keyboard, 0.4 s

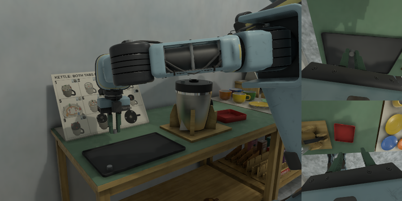R 467 93 1238, 1 100 -1, 71 0 71, 54. L -137 312 839, 0 100 -1, 90 1 44, 17. Base. Camera 395, 0 23 97, 100 0 0

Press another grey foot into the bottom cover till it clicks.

L> d66 r52 w33 x6
